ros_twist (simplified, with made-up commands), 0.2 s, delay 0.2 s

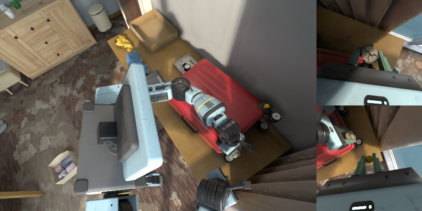R 509 -185 315, 41 13 -90, 30 -95 0, 19. L 602 -66 179, 23 -34 -91, -85 -53 -2, 47. Base. Camera 366 -186 1068, -11 45 -89, 98 -10 -17

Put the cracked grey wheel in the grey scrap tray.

right_twist: {linear: {x: 0.000, y: 0.000, z: 0.000}, angular: {x: 0.00, y: 0.00, z: 0.00}}
right_gripper: {position: 0.000}
left_twist: {linear: {x: 0.071, y: -0.113, z: 0.010}, angular: {x: 0.00, y: 0.00, z: 0.00}}
left_gripper: {position: 0.037}
cmd_vel: {linear: {x: 0.000, y: 0.000}, angular: {z: 0.00}}
